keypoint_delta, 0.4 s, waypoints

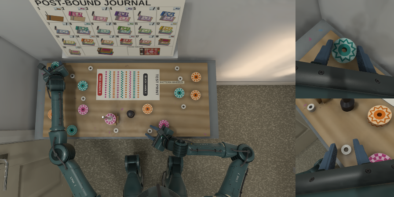R 18 1139 -20, -62 70 35, 50 1 87, 37. L -477 1120 315, -35 70 63, 87 -1 50, 52. Base. Camera 1185, 1 99 13, 100 -1 0

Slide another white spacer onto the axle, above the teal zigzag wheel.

R500500500 L529416446517499498526499522
